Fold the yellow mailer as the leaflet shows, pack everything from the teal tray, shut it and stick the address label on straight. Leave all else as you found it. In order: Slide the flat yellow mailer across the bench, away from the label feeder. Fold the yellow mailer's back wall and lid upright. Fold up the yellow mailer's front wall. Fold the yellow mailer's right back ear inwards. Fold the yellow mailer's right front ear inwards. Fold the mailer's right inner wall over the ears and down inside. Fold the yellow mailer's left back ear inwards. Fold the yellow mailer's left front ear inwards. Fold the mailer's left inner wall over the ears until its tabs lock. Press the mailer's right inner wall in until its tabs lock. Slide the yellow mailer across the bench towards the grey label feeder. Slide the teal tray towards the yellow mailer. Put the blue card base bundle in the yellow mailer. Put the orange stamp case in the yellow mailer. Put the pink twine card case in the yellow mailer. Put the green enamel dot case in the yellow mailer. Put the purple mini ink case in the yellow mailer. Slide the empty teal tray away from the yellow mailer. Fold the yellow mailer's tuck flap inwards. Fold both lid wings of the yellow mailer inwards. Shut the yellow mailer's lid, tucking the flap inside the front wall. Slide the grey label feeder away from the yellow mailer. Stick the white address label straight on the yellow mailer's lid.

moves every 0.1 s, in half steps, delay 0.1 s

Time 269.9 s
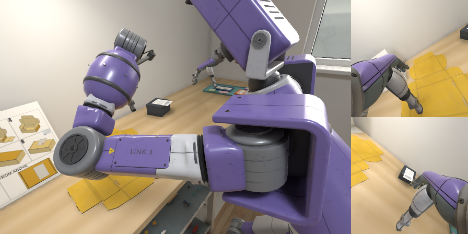C527 R535573480500600500416500554096t515488623i521606624m504606625r487607622e622559460 L451563395500600500584500446096t515512623i521394624m504394625r487393622e454559324

hold
B499502499
B495507497
B491513494
B486520491
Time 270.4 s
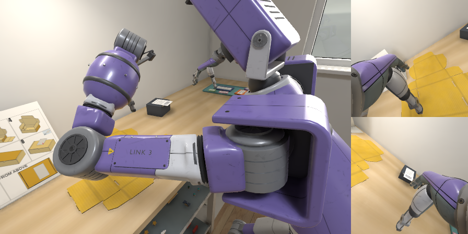C527 R536573479500600500416500555096t515488623i521606624m504606625r487607622e622559458 L451563394500600499584500445096t515512623i521394624m504394625r487393622e454559323

B482526488
B478531486
B477533485
B476535484
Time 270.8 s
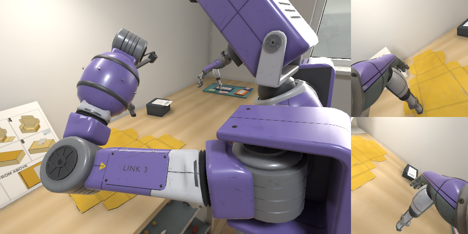C527 R541573466500600500418500558096t515488623i521606624m504606625r487607622e626559445 L453563384500600500582500442096t515512623i521394624m504394625r487393622e454559315

B476535483
B475536483
B477533485
B480530486
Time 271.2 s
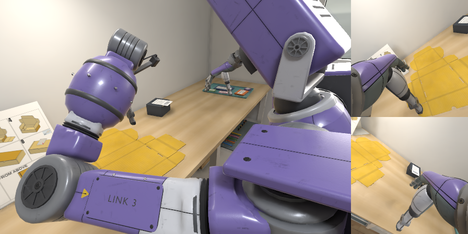C527 R548573447500600500421500562096t515488623i521606624m504606625r487607622e633559419 L456563370500600500578500438096t515512623i521394624m504394625r487393622e453559299

B483525488
B487518491
B491512495
B496506497
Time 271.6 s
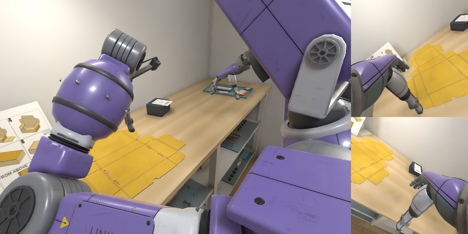C527 R552573438500600500423500564096t515488623i521606624m504606625r487607622e635559407 L458562363500600500577500436096t515512623i521394624m504394625r487393622e453559292

hold
hold
hold
hold
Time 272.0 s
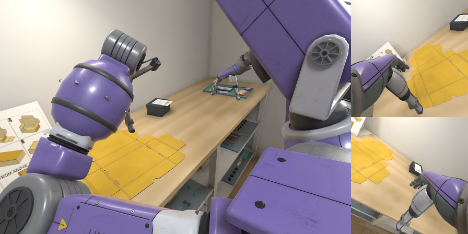C527 R552573438500600500423500564096t515488623i521606624m504606625r487607622e635559406 L457563364500600500576500436096t515512623i521394624m504394625r487393622e452559292

hold
hold
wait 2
R500502504
R500508511497502503500
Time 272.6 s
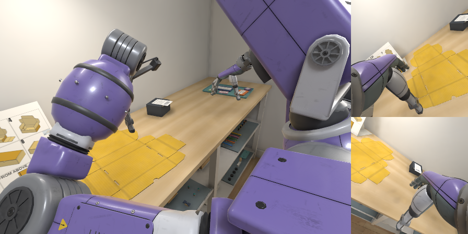C527 R552573438500600500423500564096t515488623i521606624m504606625r487607622e635559406 L458563363500600500576500436096t515512623i521394624m504394625r487393622e453559292

R500518520494504504500e496522500
R498526525493504506500e491536501
R495534533492504508500e488538502
R489544537490504509500e484546502
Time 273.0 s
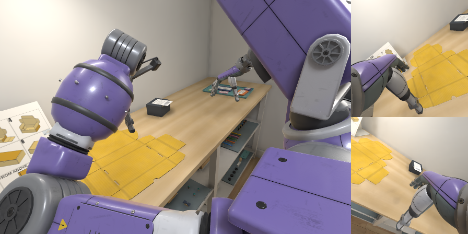C527 R552576441497600497425500566096t515488623i521606624m504606625r487607622e635563406 L458563363500600500576500436096t515512623i521394624m504394625r487393622e453559292

R480554537487504510500e474552504
R465562537487500510500e462554508
R451572534486496507500e450558511
R436574527489494506500e440552514
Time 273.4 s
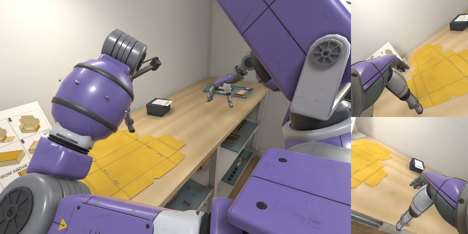C527 R546589449490599487426502567096t515488623i521606624m504606625r487607622e626575408 L458563363500600500576500436096t515512623i521394624m504394625r487393622e453559292

R423574517491492505500
R409568509495486502500
R396564499497482501500e414530518
R388556492501480498500e412516519
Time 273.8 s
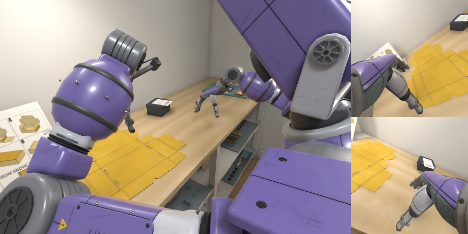C527 R529604452490597479420504560096t515488623i521606624m504606625r487607622e610584412 L458563363500600500576500436096t515512623i521394624m504394625r487393622e453559292

R388544487506480496500e410506518
R391532484511478494500e409496516
R400522484514478493500e415488512
R411512484517480492500e424480509
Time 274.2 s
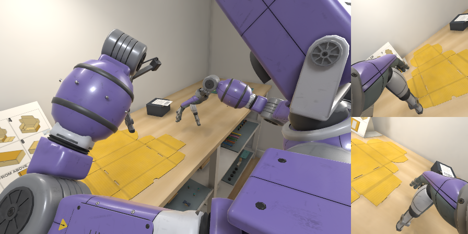C527 R509612450496598481413506549096t515488623i521606624m504606625r487607622e595584415 L458563363500600500576500436096t515512623i521394624m504394625r487393622e452559292

R423506487517482492500e432478506
R437500491516484494500e444478504
R452496495513488495500e455480503
R465496496512492497500e469484502
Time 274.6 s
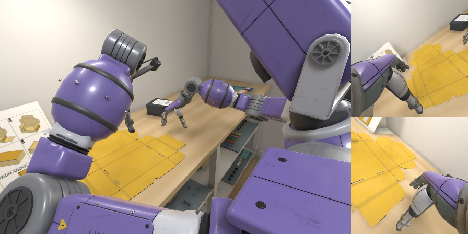C527 R493614448504600491407507537096t515488623i521606624m504606625r487607622e580580416 L457563363500600500576500436096t515512623i521394624m504394625r487393622e453559292

R477496497508496497500e480490500
hold
hold
hold
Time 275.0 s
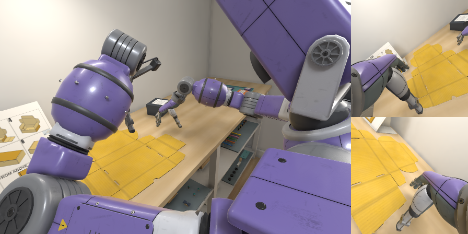C527 R488613448507600497406507534096t515488623i521606624m504606625r487607622e576577417 L457563363500600500576500436096t515512623i521394624m504394625r487393622e453559292

R500518500502498501500 L466530499498510499500e489500459
R500534500 L432562497498520499500e483500423
R500544500 L414576492497522497500e487514423
R500540500 L416576493499522497500e496528444
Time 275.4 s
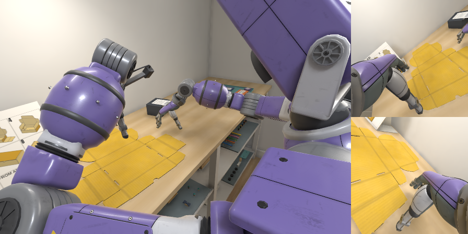C527 R488616448507600498406507533096t515488623i521606624m504606625r487607622e576579416 L451569363500600498572499430096t515512623i521394624m504394625r487393622e451559285

R502526501 L415578495499524497500e502544460
L414578494499524497500
R500500500 L414576494498524499500
L412578493498524499500
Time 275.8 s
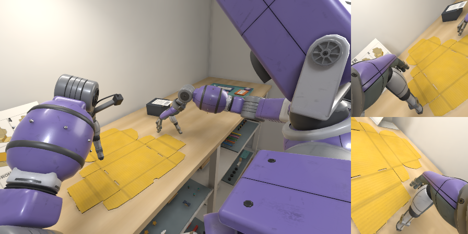C527 R488622448507600498406507533096t515488623i521606624m504606625r487607622e576581415 L434584362502600497559496419096t515512623i521394624m504394625r487393622e451566276

L415578495498524499500
L417576495498522499500
L423576498498522499500
L432574497500518500500
